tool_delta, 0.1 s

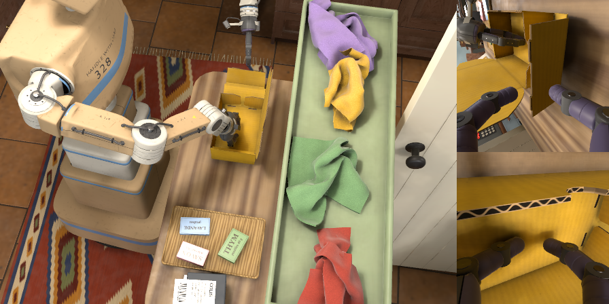R 44 1622 966, 28 88 39, 14 -44 89, 19, tips 0 -17 144, 0 19 146. L 83 1529 1178, -1 53 -85, 5 85 52, 33, tips 0 26 145, 0 -24 144. Base. Camera 1646, 1 88 48, 100 -1 0

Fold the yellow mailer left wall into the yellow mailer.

R504494510500501500527t500473505i500500500 L510539501500492503507t500505502i500494502 B500500500
